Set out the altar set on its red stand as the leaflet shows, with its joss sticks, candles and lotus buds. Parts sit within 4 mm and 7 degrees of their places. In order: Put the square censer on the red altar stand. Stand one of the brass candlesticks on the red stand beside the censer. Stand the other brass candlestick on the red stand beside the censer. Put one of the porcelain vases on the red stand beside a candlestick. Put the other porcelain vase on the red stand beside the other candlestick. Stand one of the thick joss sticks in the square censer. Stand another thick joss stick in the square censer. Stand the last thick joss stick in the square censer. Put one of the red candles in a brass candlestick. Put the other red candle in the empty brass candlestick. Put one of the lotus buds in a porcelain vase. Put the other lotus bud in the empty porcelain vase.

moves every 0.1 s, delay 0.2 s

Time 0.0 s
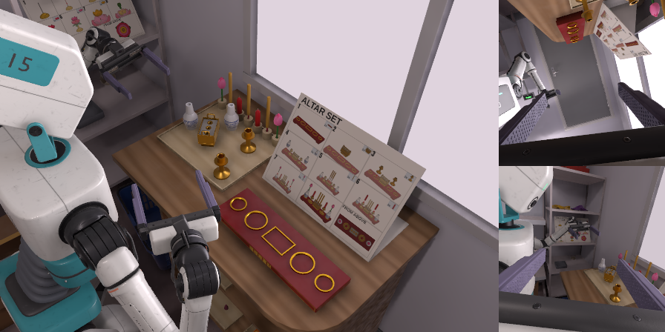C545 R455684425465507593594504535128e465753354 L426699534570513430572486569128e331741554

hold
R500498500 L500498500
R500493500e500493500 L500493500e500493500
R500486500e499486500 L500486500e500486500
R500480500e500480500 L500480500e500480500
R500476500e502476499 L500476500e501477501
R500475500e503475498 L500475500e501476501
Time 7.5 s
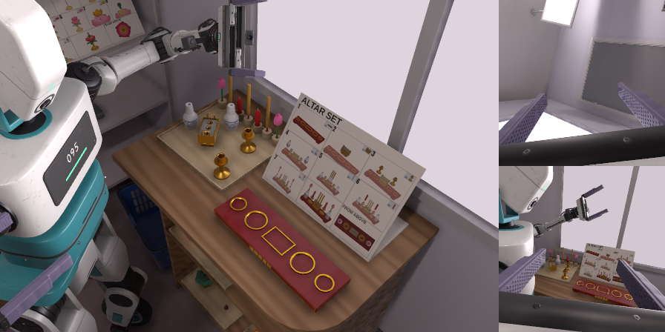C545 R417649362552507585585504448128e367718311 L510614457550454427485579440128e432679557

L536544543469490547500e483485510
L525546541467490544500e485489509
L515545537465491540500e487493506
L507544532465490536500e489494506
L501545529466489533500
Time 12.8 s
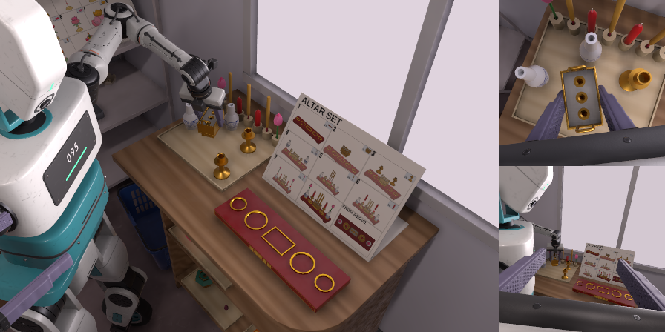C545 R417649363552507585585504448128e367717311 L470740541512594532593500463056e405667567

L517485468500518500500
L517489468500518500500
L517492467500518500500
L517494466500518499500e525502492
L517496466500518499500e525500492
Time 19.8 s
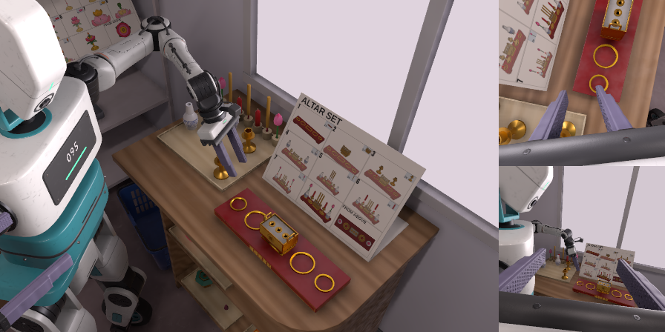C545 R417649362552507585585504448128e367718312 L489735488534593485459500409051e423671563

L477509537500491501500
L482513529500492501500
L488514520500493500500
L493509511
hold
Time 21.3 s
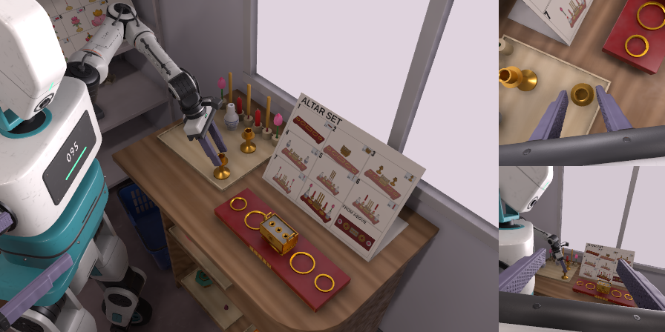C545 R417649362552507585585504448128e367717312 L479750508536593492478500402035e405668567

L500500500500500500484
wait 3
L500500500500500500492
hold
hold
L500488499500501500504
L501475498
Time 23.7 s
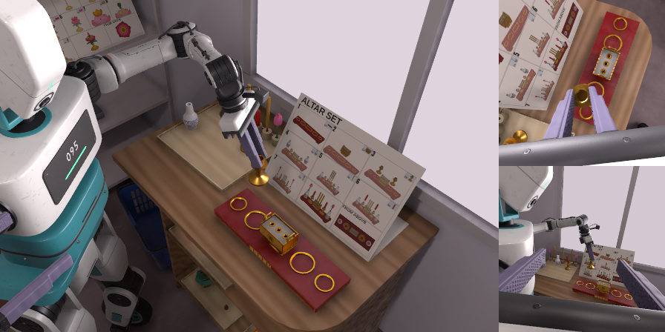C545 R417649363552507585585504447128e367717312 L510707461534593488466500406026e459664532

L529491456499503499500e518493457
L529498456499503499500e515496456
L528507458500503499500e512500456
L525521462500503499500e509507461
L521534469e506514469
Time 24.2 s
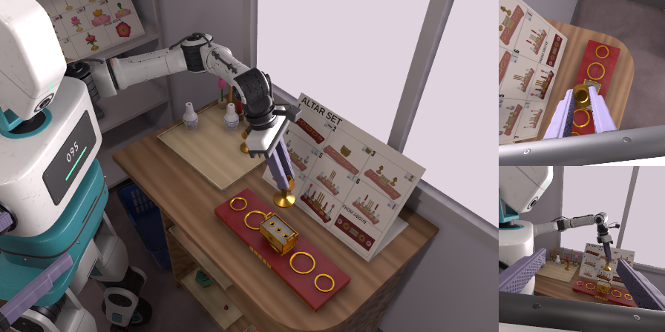C545 R417649362552507585585504447128e367717312 L526703437533593486461500408026e469660507

L516544478499502499500e504521479
L511549485e503523487
L507548490
L505545494500501499500
L503538497
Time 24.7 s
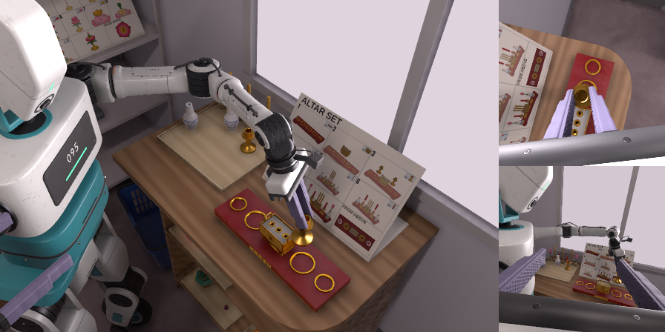C545 R417649362552507585585504447128e367717311 L535724423533593485458500409026e472670495

L501529498500501500500
L501515499
L500504500
hold
hold
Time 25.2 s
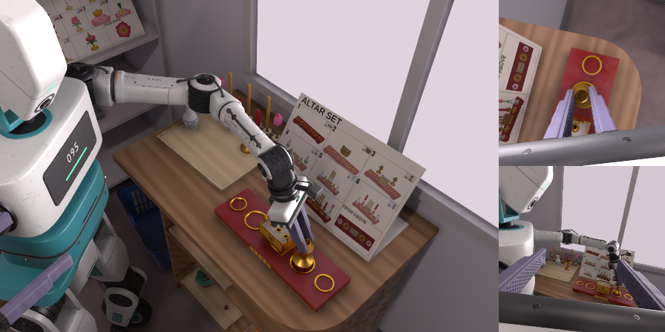C545 R417649362552507585585504448128e367717311 L536739422533593485457500410026e471677494

L500504500499500500500
L500507500
L500508500
L500506500
L500505500
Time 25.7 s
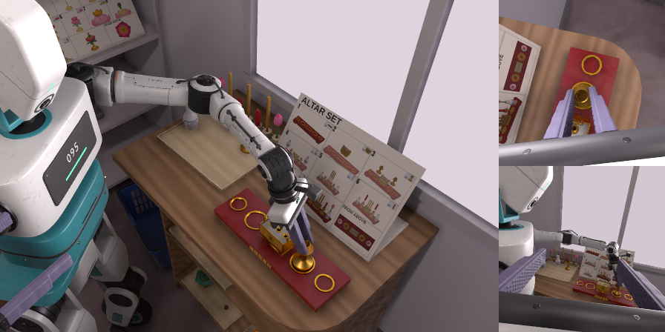C545 R417649362552507585585504448128e367718311 L536741422533593484457499410026e471679494

L500503500
hold
L499500500
hold
hold
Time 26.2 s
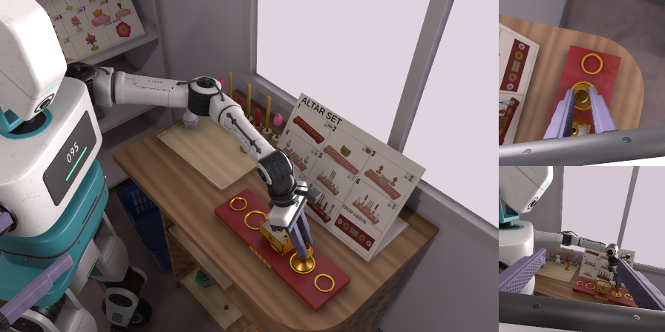C545 R417649362552507585585504448128e367718311 L536743421533593484457500410026e471679494

L500501500500500500517
hold
hold
hold
L500500500
hold
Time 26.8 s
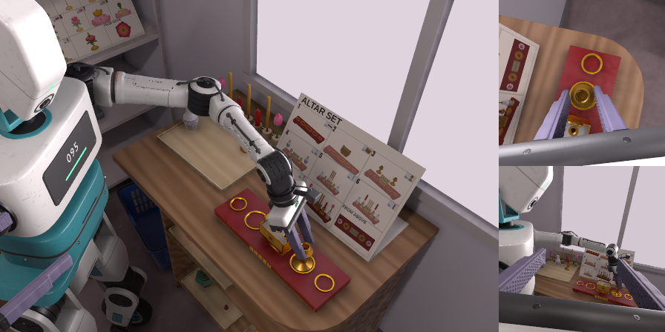C545 R417649362552507585585504448128e367718311 L536743421533593484457500410043e471680494

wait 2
L500488500
L499476502500499500500
L497470511500497500500e501482512
L493471523500495501508
L489478536500493501500
L486487545500492501500
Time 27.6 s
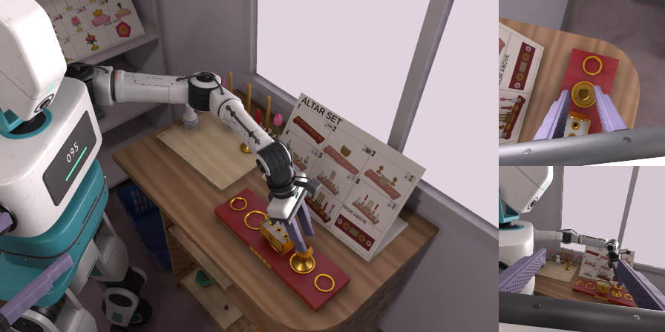C545 R417649362552507585585504448128e367718312 L535733425534593485459500409043e471673500

L484495549501492501500
L484499550501492502500
L484501550500492502500
L483502551500492501500e481499542
L483503551501492501500e478498541
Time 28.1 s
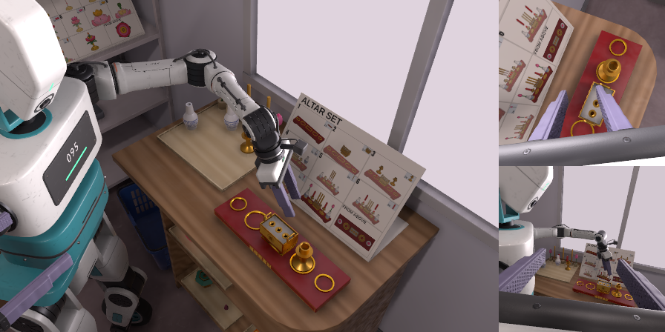C545 R417649362552507585585504448128e367718312 L527728449534593490473499404051e464673523

L483504550501493501500e476500538
L484504549500493502500e474500536
L484504550500493502500e472499534
L484504550501493501500e470499532
L483505550501492501500e468499530
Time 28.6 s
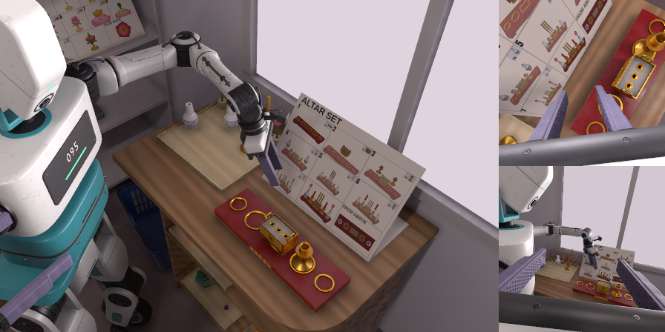C545 R417649362552507585585504448128e367718312 L517730477534594494487499401051e450672544

L484505549500492501500e466498528
L484506549500493501500
L483506550501493501500
L483506550501492501500
L484507549500492501500
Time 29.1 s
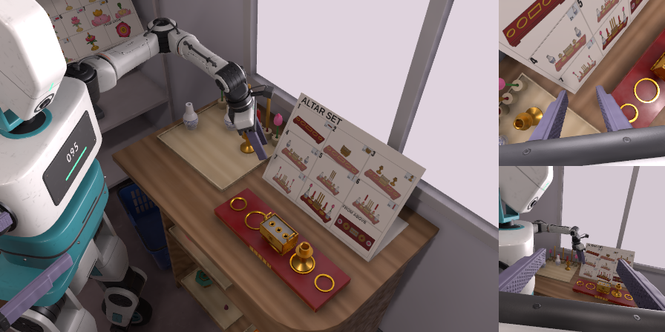C545 R417649362552507585585504448128e367718312 L508733504534594500501499400051e431672559

L484508548500492501500
L485509545501493501500
L487511540501493501500
L490514531500493501500
L493515521500494501500
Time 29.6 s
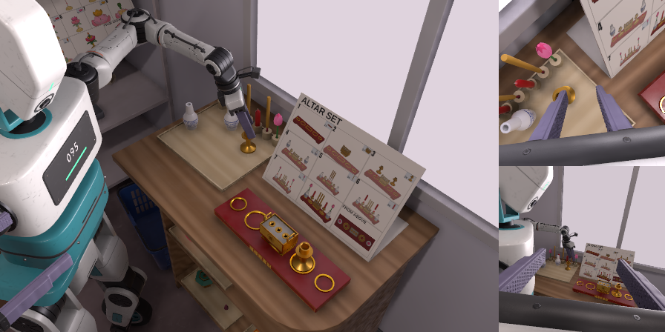C545 R417649362552507585585504448128e367718312 L499737530532595505515500401051e412669566

L496510511
hold
hold
hold
hold
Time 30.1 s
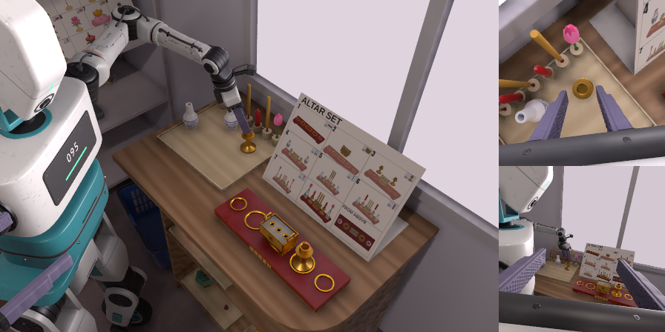C545 R417649362552507585585504448128e367718312 L496742537530595507522500402051e409669567

L503507500
L505514500
L505517501
L505515501500500500484
L504510501
L502506500
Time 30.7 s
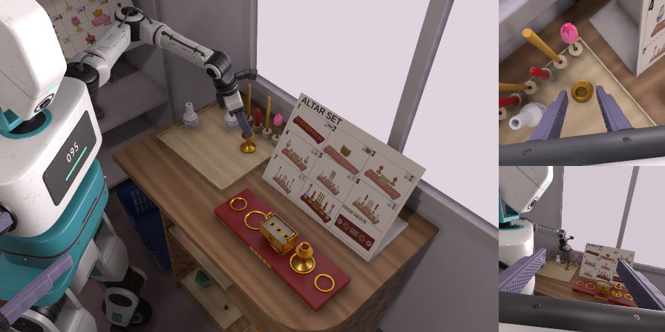C545 R417649362552507585585504448128e367717312 L498747538530595507522500402051e412670566

L500503501
hold
L500500500
L500500500500500500484
hold
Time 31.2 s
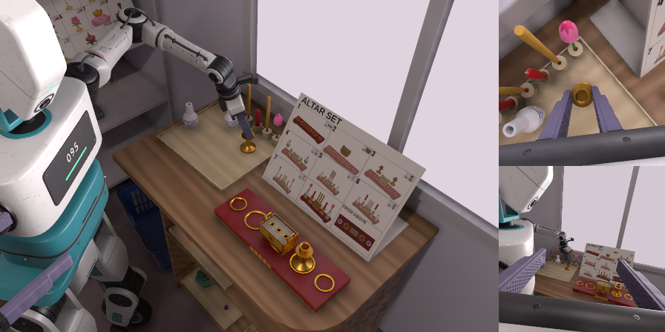C545 R417649362552507585585504448128e367717312 L499750538531595507522500402035e412670566

hold
hold
L500500500500500500492
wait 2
L500488499500500500504
L500476496500501500500
L502471484500504500500
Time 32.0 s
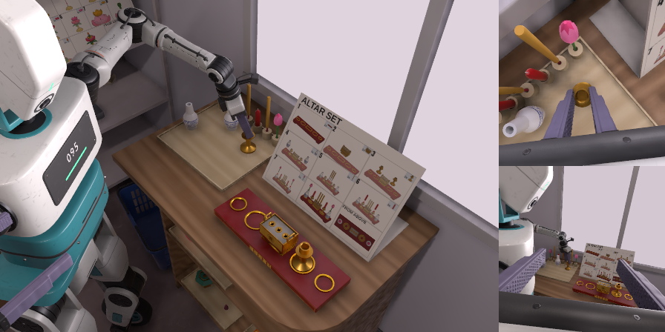C545 R417649363552507585585504448128e367718312 L499748538530595507522500402026e412670566

L503474469500507500500
L504481456500509500500
L504488449500509500500
L504493447500509500500e532504488
L504496446500509500500e532501487
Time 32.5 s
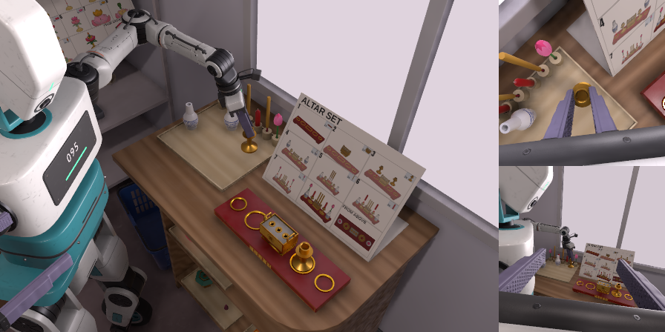C545 R417649362552507585585504448128e367717312 L501737520531595503509500400026e420671564

L504497446500509500500
L503498446499509500500
L503498446499509500500
L503499447499508500500
L504500446499509500500
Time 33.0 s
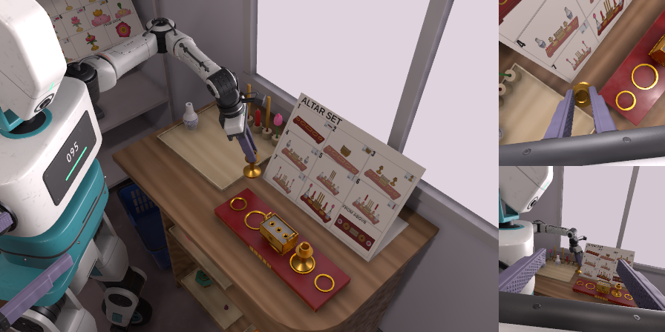C545 R417649363552507585585504447128e367717312 L503735491531595498492500400026e439673554

L504501447500509500500e532503469
L503501450500509499500e529500468
L503503455499508499500
L502507465499507500500
L501509475500506500500
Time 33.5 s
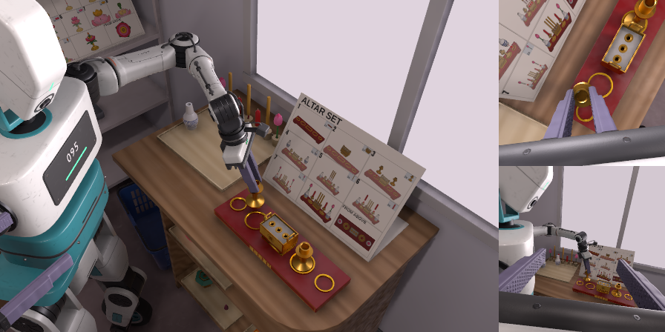C545 R417649362552507585585504447128e367718311 L505736463530595493477500403026e456675537

L501506487500504500500
L500502496
hold
hold
L500503500
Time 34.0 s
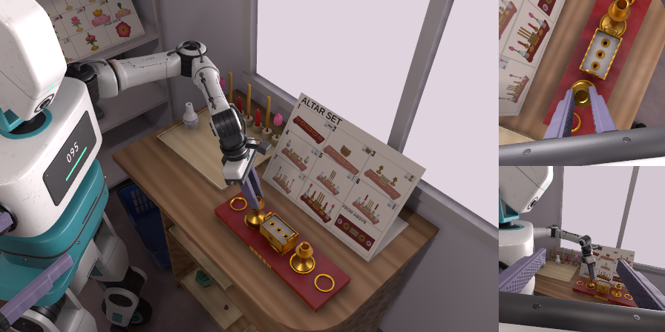C545 R417649362552507585585504448128e367717311 L506739456529595491471500404026e459677532

L500507500
L500508500
L500507500
L500505500
L500503500
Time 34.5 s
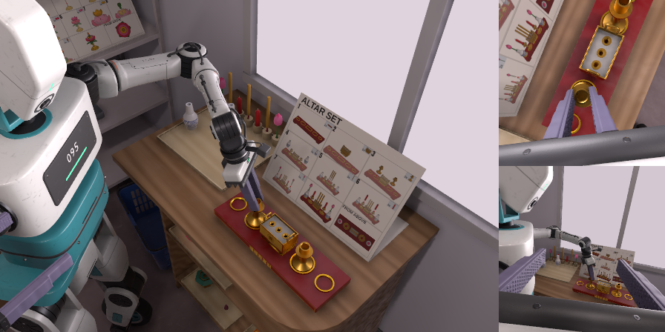C545 R417649362552507585585504448128e367718311 L506743456529595491471500404026e459678532

L500501500
hold
L500500500
hold
L500500500500500500517
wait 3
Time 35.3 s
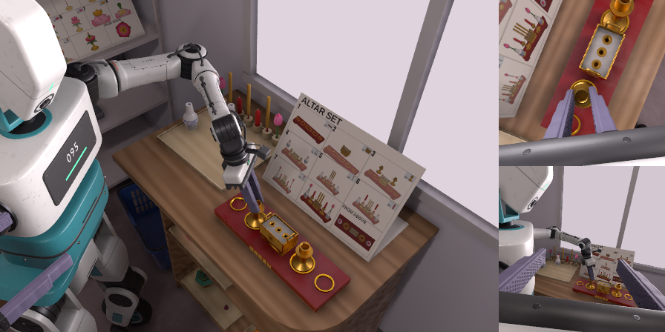C545 R417649362552507585585504448128e367718311 L506743456529595491471500404037e459678532

hold
hold
L500488500
L499475503500499500507
L497468514500495499500
L494469528500492499500
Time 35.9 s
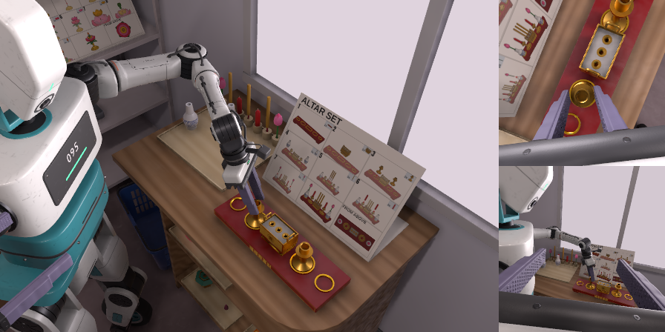C545 R417649362552507585585504448128e367718311 L506740456529595491471500404043e459676533

L491478542500490499500
L489488551500489499500e470491536
L488495554500489499500e465493536
L487498555500489499500e461496534
L487500555501489499500e458496533
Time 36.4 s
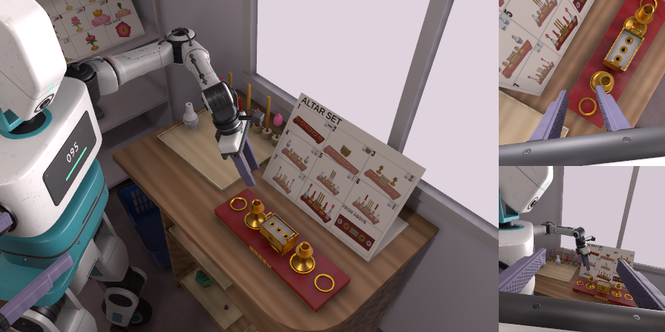C545 R417649362552507585585504448128e367717312 L501728476533594496487500401050e445671549

L488501555501489499500
L488502555501490499500
L487502555501490499500
L487502555500490499500
L487503555500490499500
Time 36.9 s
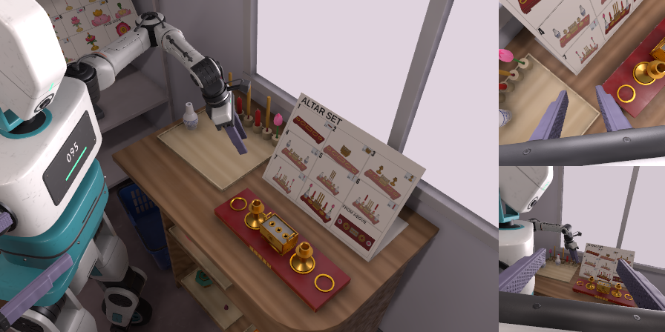C545 R417649362552507585585504448128e367718312 L494728506535593503507501400050e420669564

L487504555501489499500
L488504555501489499500
L487505555501489499500
L487506554500489499500e465497501
L488507552500489499500e468499500
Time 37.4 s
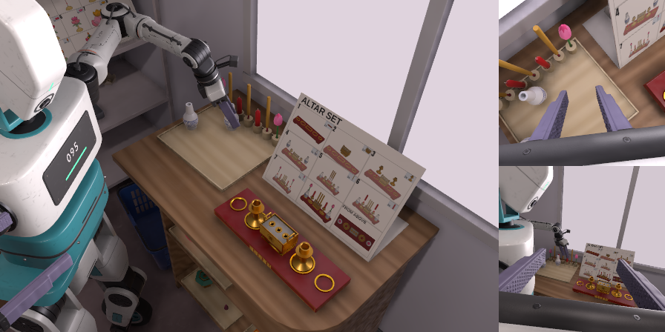C545 R417649362552507585585504448128e367718312 L487730536536593511527501404050e396666568

L489509547501490499500
L491513536501491499500
L494515524501493499500
L498509512501496499500
L499503504
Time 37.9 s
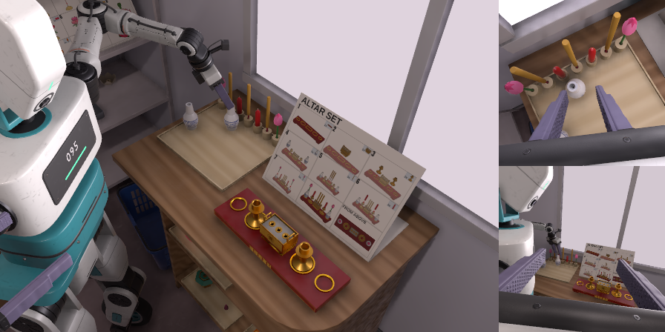C545 R417649362552507585585504448128e367717312 L480735560535592517544500410050e384665567

hold
hold
L504509501
L508518503
L510522504
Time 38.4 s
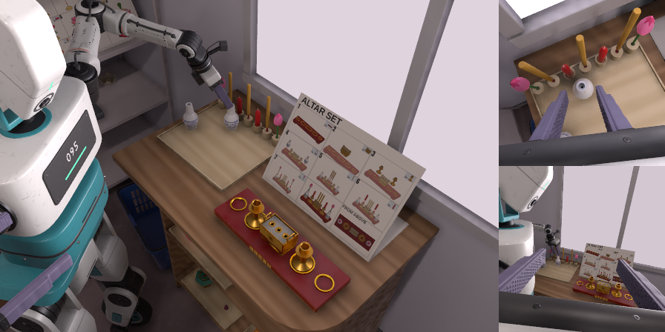C545 R417649362552507585585504448128e367717312 L480737563536591519546500411050e384664567

L508520504499500500484
L505514503
L503508501500500500500
L501504500
hold
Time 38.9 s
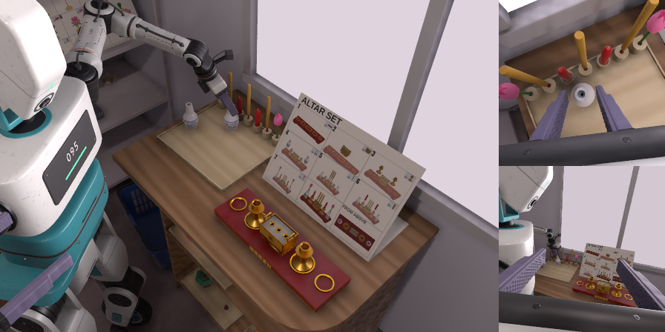C545 R417649362552507585585504448128e367717312 L484747564535592518546500411035e390665568

hold
L500500500500500500486
hold
hold
hold
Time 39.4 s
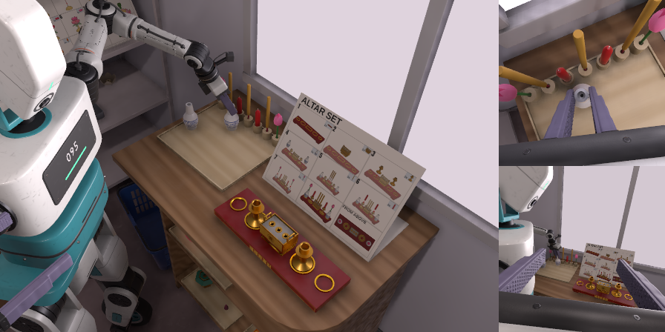C545 R417649362552507585585504448128e367717312 L484748564535592518546500411025e390665568

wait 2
L500488500
L501474499
L504464492500502500500
L507461484500505500500e503504500
L512464472500508500500e510507501
L516470461500509500500
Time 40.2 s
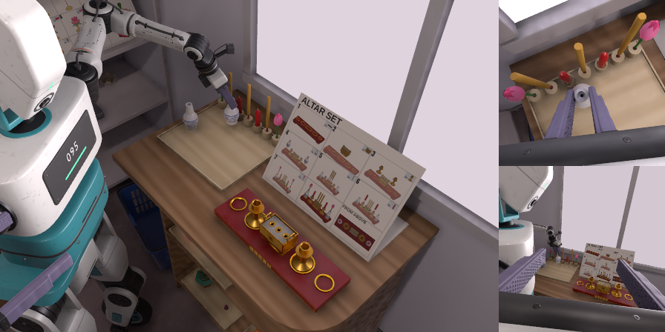C545 R417649362552507585585504448128e367718312 L486734561536592517543500410025e389665568

L519476454500509500500
L520481451500508500500
L520484451500508500500
L520485451500508499500
L520486450499509499500
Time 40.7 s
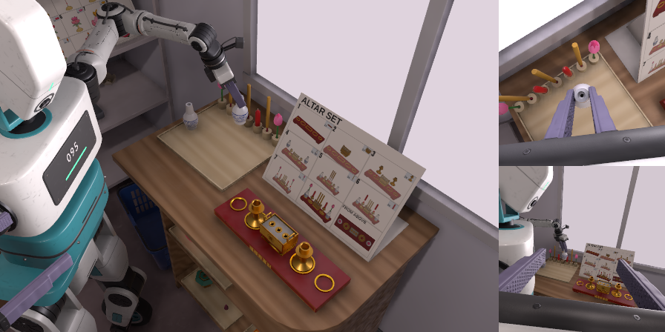C545 R417649362552507585585504447128e367717312 L495722540537592512530501404025e406667567

L520487450499509500500
L520488450500508500500
L520489450500508499500
L520490450499508499500
Re500501500 L520490450499508500500e540496475
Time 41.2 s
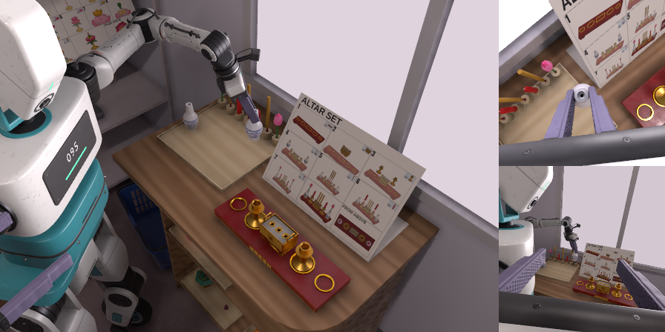C545 R417649362552507585585504447128e367717312 L507715510539592505513500401025e430669559

L520490450500508500500e539494471
L520491449500508499500e536494469
L520492449500508499500
L520493450500508500500
L520493450499508500500
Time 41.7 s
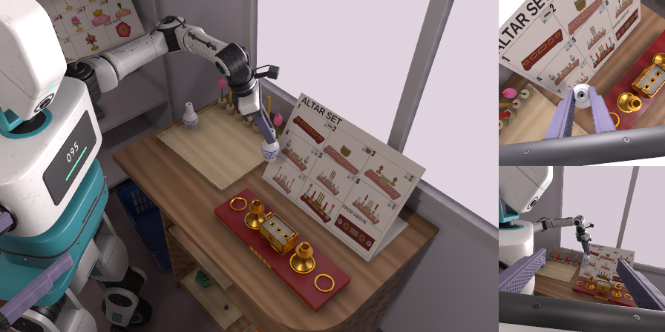C545 R417649362552507585585504447128e367718312 L517710485539592500499500400025e451666543

L520494449499508499500
L520495449499508499500
L520496449500508499500
L520498449500508499500e517494457
L520500449499508499500e514494456
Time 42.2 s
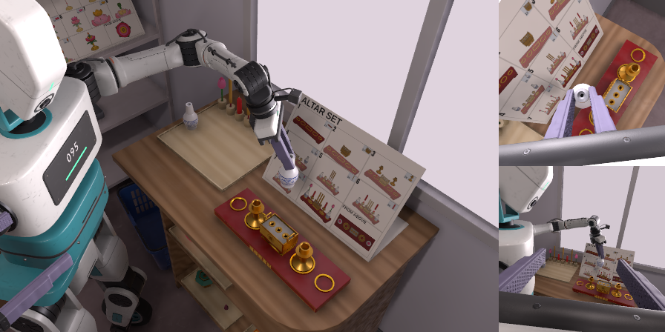C545 R417649362552507585585504447128e367717312 L529707457538592493484499401025e465665521

L520503450499509499500
L519507450500509499500
L519512451500508499500
L518519453499508499500
L517528458499508499500
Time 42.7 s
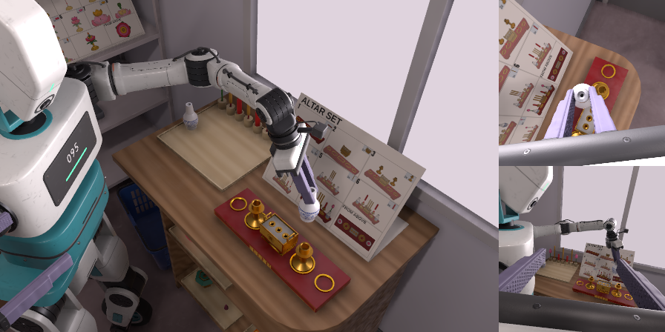C545 R417649362552507585585504447128e367717311 L541710427536592487467500406025e471664494

L515535465500507499500
L512539473500506499500
L508540480499505499500
L506536487499504500500
L504528492500503500500
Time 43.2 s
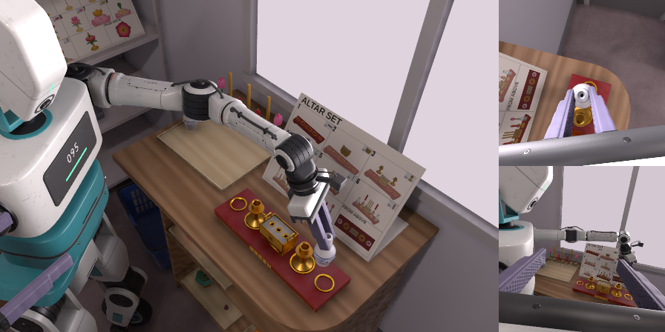C545 R417649362552507585585504447128e367717311 L547727410535592482456499410025e470672473

L502515496
hold
hold
hold
L500503500
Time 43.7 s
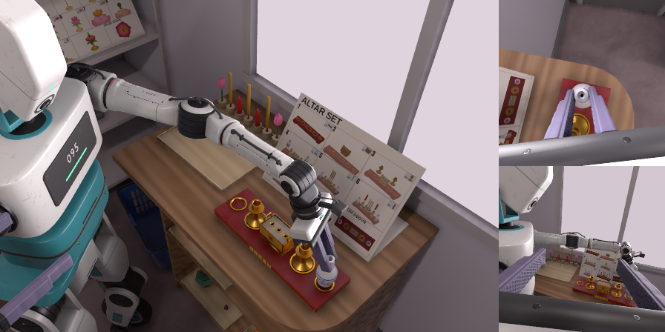C545 R417649362552507585585504448128e367718311 L549737407534592481453499412025e468676468

L500507500
L500509500499501499500
L500507500
L500505501500500500500
L500503500
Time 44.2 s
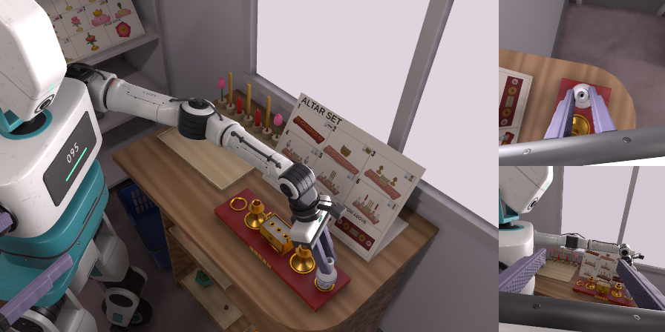C545 R417649362552507585585504448128e367718311 L549740407535591480452499412025e468678470

hold
L500500500
hold
hold
L500500500500500500517
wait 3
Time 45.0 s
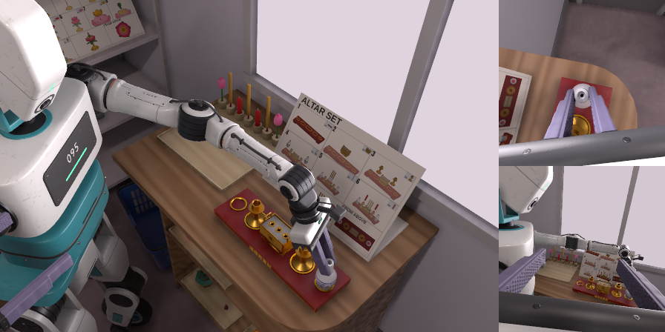C545 R417649362552507585585504448128e367718311 L549741407535592480453499412025e468678469

hold
hold
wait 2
L500488500e501490502
L499475502500499500500
L495467509500496500500
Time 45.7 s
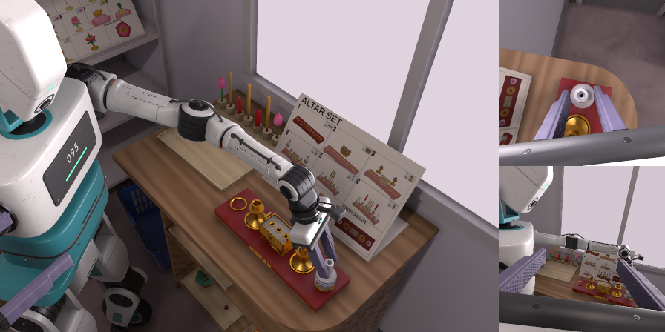C545 R417649362552507585585504448128e367717311 L549739407535592480453499412042e468677469

L489467517500493501508
L482474530500491502500
L475484541500490502500
L472492546500489502500e501497559
L470497547500489502500
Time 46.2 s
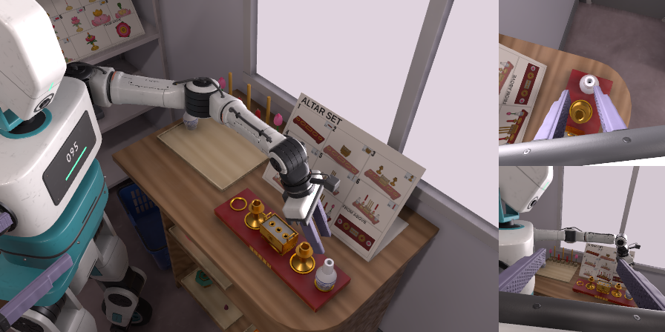C545 R417649362552507585585504448128e367718312 L540724422537592486467498406050e472671489

L470499547500490502500
L470500546500490502500
L471501547500490502500
L471502547501491502500
L470503547501491502500
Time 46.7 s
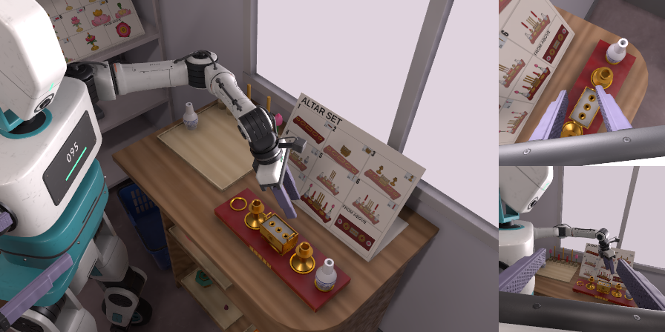C545 R417649362552507585585504448128e367718312 L523723447537592492485497401050e467671517

L470503546500491502500e480499539
L470503546500490502500e477497539
L470503547500490502500
L470503547500491503500
L471503547501491503500
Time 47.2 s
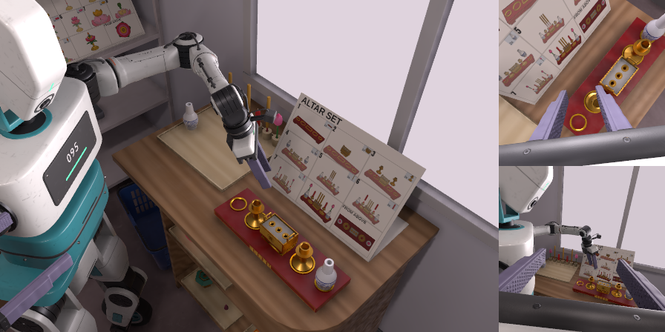C545 R417649362552507585585504448128e367718311 L509724469537593498501497400050e454672539

L470504546501491502500
L470503546500491502500
L470503546500491502500
L471504546500491501500
L471504546500490501500
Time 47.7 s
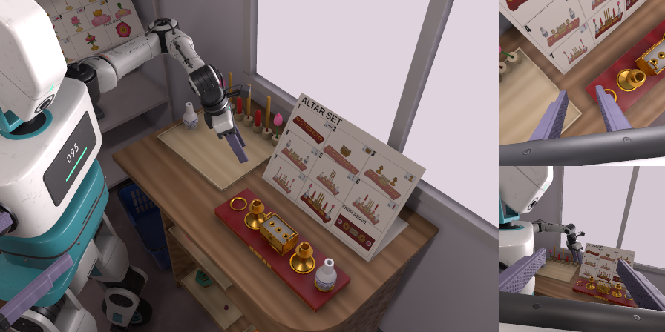C545 R417649362552507585585504448128e367718311 L492726494534594504518497402050e433671557

L470503546501490502500
L470503546501491502500
L471504546500491502500
L470505546500490502500
L470505545501490501500
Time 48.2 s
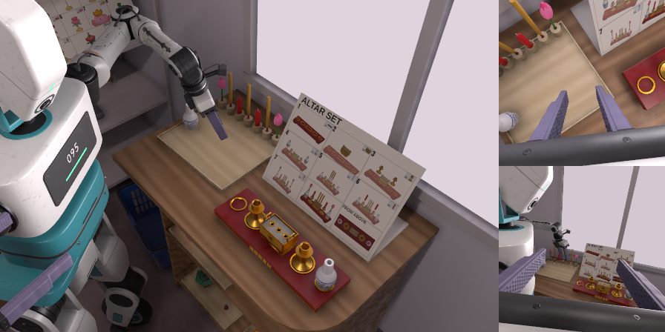C545 R417649362552507585585504448128e367718311 L474728522530595510537498407050e403667568

L470505545501491501500e444494497
L470505546500491502500
L471505546500490501500
L471507545500489501500
L473508542501489501500e463498487
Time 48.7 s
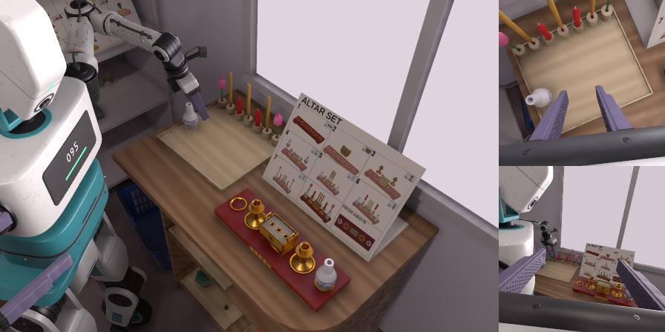C545 R417649363552507585585504448128e367718312 L459730544527595515552499414050e372663565

L475510538501490502500
L480512530500491502500
L485513521500492501500
L493508511
hold
